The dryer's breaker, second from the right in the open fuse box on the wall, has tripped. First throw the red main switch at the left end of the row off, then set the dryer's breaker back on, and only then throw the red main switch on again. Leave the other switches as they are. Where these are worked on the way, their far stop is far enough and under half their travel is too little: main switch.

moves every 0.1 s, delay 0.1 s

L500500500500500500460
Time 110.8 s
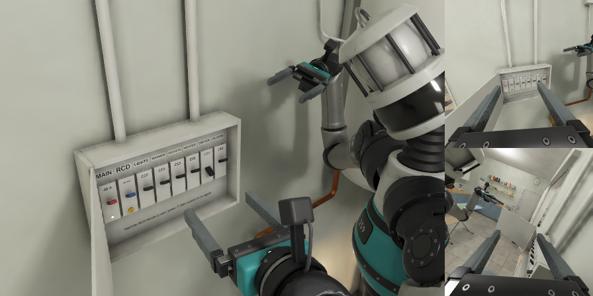C526 R535564459436507423425472560080e586625495 L499571355458507590590498543080e544631297

L495503506498499499460
L487508515496497497460
L479512524494494495460
L473516531492492494460
L470518534490492493460
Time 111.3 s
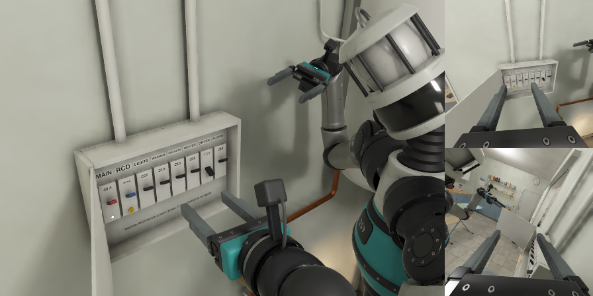C526 R535564459436507423425472560080e586625495 L492575363453516587588496548048e542629296

L469518534490491492460e473478505
L469519534491491492466
L469519535491491493500
L469518535490491493500
L470518534490491493500
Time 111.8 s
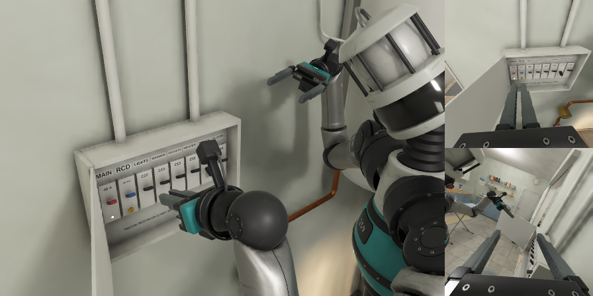C526 R535564459436507424425472560080e586625495 L476586382444538574578494562003e527618300

L470518534490491492500
L470518534490491492500
L470518534490491493500
L470518534491491493500
L472516532491492493500
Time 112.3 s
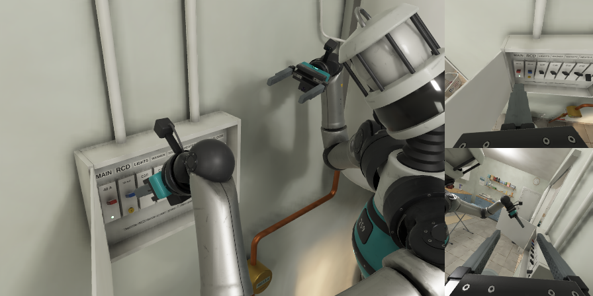C526 R535564459436507424425472560080e586625495 L459595401441559555566497575000e511609320

L477513527492493494500
L484509519495495496500
L492505509
L497502503499499500500
hold
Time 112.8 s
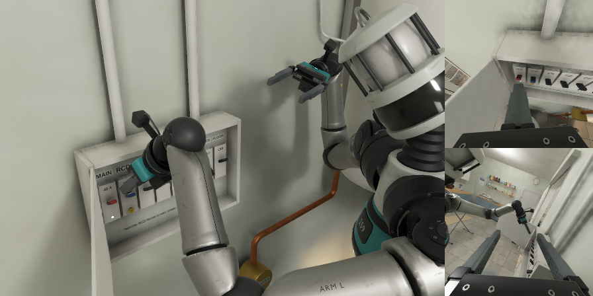C526 R535564459436507423425472560080e586625495 L450601412442569543559500580000e506602337

hold
L498501502
L487505509502500503500
L475510518504500506500
L476515519503500504500
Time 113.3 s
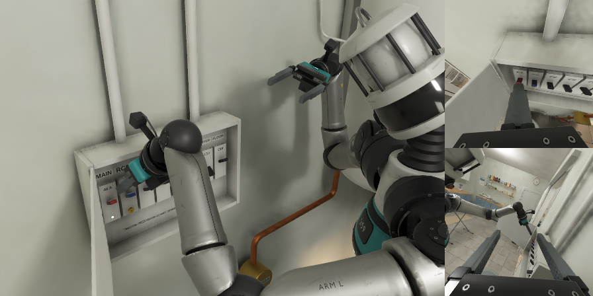C526 R535563459436507423425472560080e586625495 L446602415439566544559500581000e506602338

L482517514
L491519507
L498520501
L501520498
L502520497
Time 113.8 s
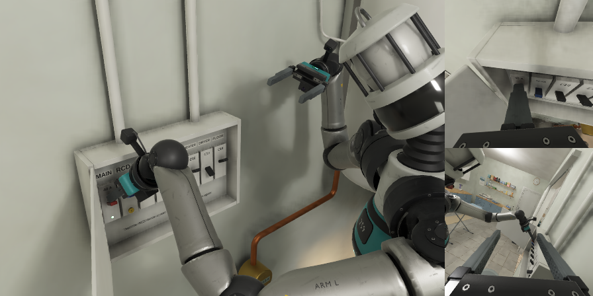C526 R535564459436507423425472560080e586625495 L439611420438564545559500581000e507606342

L501514499
hold
hold
hold
L511498491e503507491
L523497485
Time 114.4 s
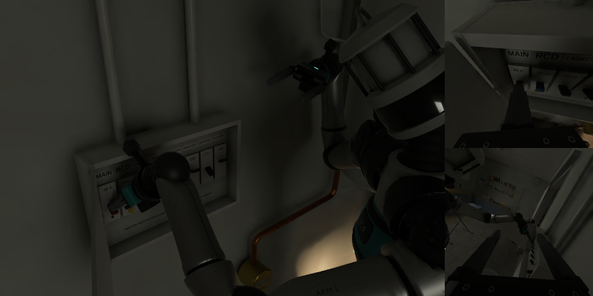C526 R535564459436507423425472560080e586625495 L440617419438564545559500581000e508610340

L535500493501503501500
L545504507501506501500
L548507519501507501500
L546508525501507501500
L544509529501507501500
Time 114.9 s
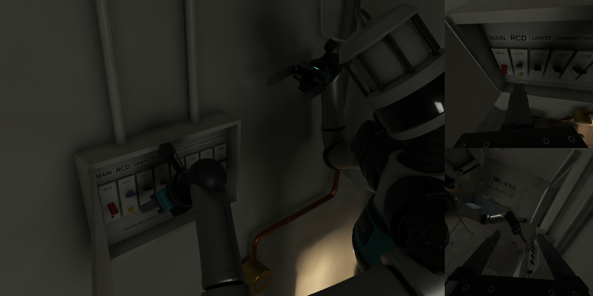C526 R535564459436507423425472560080e586625495 L460617419440562551564500577000e511617334

L542510531501506501500
L540510534501506501500
L538510536501507501500
L535510538502507501500
L532510540502507501500
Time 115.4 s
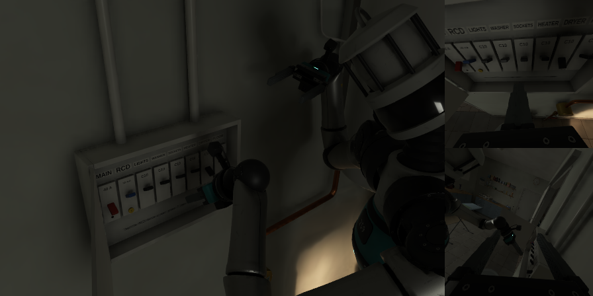C526 R535564459436507423425472560080e586625495 L482622436445559559573500568000e514623344

L525511543501507501500
L516510544501506501500
L505506536501504501500
L497500523
L496490509
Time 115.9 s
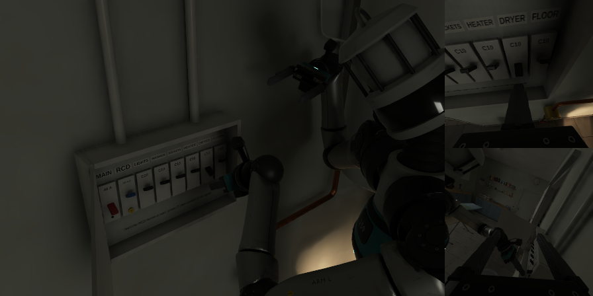C526 R535564459436507423425472560080e586625495 L493627459451557566580500560000e517625359

L499482500
L502479497
L502477498
L500485501
L499496501
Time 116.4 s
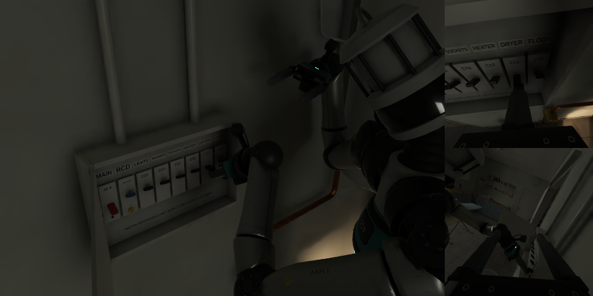C526 R535563459436507423425472560080e586625495 L494619460451557566580500560000e515620363

hold
hold
L505501489
L507503477
L496503464500497499500
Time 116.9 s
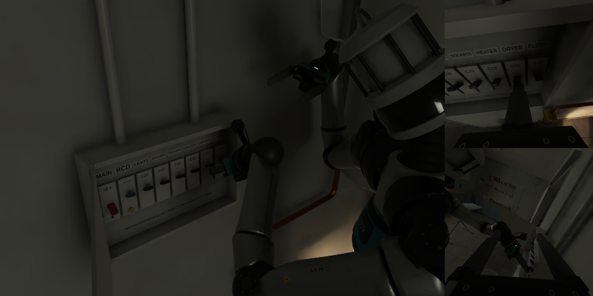C526 R535564459436507423425472560080e586625495 L494618458451557566580500560000e515620362

L482503457500494499500
L472505458500494500500
L466506462500494500500
L463506464500493500500
L461506466500493500500
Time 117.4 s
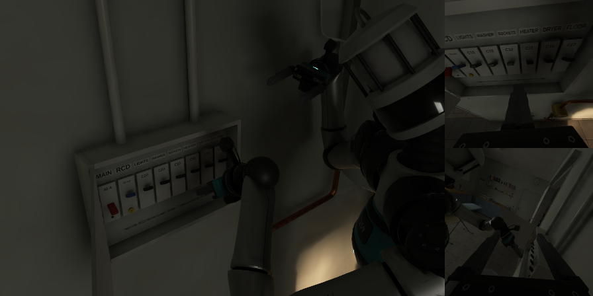C526 R535564459436507423425472560080e586625495 L484620437445557562575500567000e514624344

L458507469499494500500
L457508471500494500500
L455507475500493501500
L454508479500493501500
L452508486500493500500
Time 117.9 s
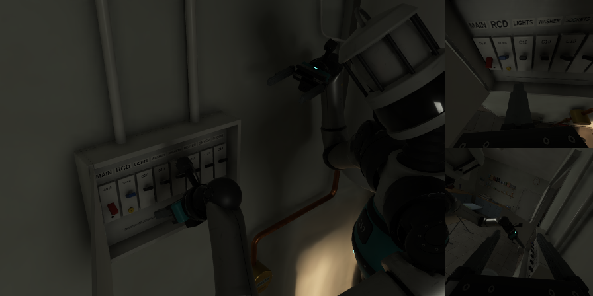C526 R535564459436507423425472560080e586625495 L463624422439557555567500574000e515623331

L453508494500494500500
L465504504500496501500
L479500509
L492490506
L500482500
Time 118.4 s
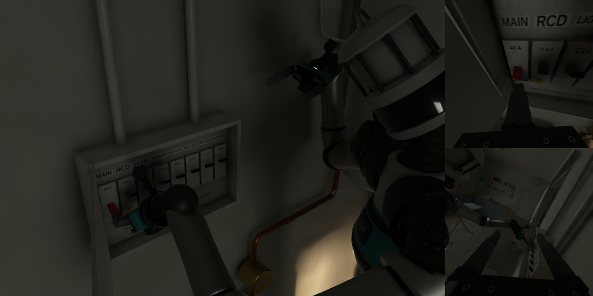C526 R535564459436507423425472560080e586625495 L441627418434557549559500581000e512619336

L502478497
L502477498
L500485501
hold
hold
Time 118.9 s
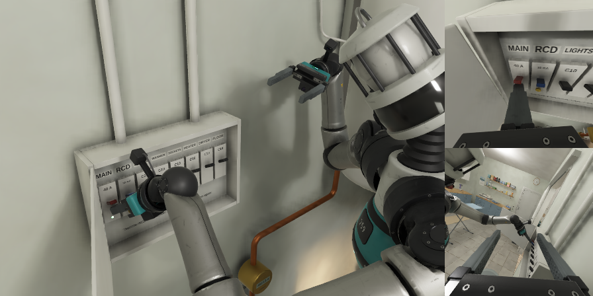C526 R535564459436507423425472560080e586625495 L440618418433556549559500581000e510615336

hold
hold
L509499491500500500510
L520497481500500499540
L530490476499500498540
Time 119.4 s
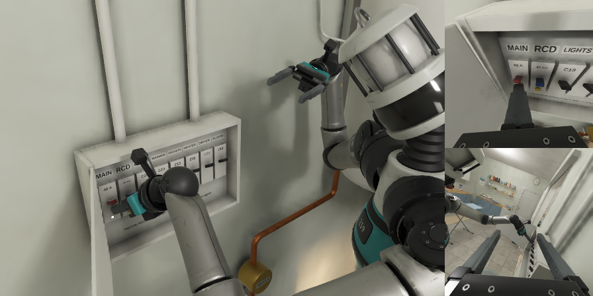C526 R535564459436507423425472560080e586625495 L442618417433556549559500581000e510616335

L535484476498500496540
L537481477497500495540
L537481478496500495540
L537480477496500494540
L537481477497500494535
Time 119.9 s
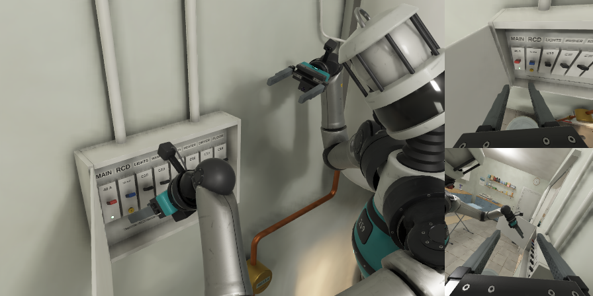C526 R535564459436507423425472560080e586625495 L461610404437562546559500581045e512613324

L531484480497500496500
L524488485497500497500e498481489
L513493492e499485490
hold
L501500501500500499500
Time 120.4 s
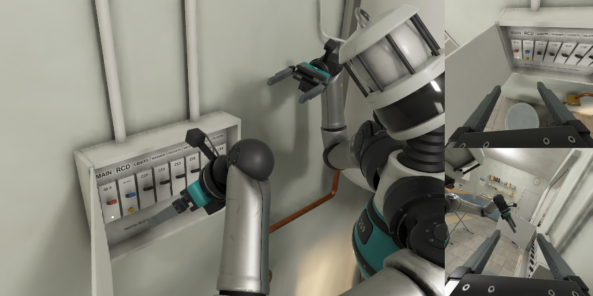C526 R535564459436507423425472560080e586625495 L475602395440568543559501581080e511606317

L500500501
hold
hold
hold
hold
hold
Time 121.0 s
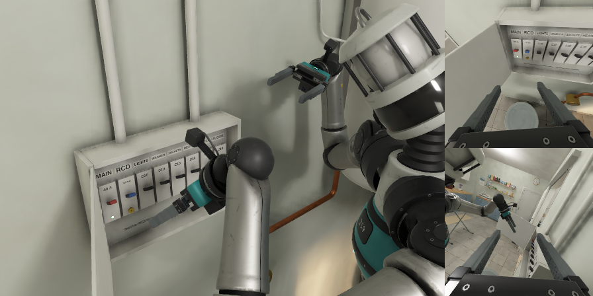C526 R535564459436507423425472560080e586625495 L475602394441569543559500581080e511605318

hold
hold
hold
hold
hold
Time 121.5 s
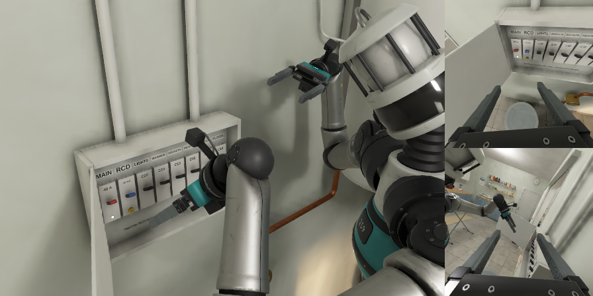C526 R535564459436507423425472560080e586625495 L475602394441569543559500581080e511605318

hold
hold
hold
hold
hold
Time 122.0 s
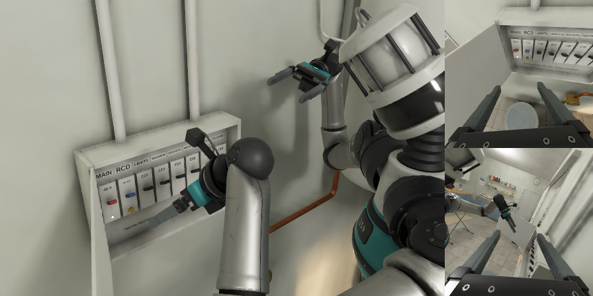C526 R535564459436507423425472560080e586625495 L475602394441569543559500581080e511605318

done
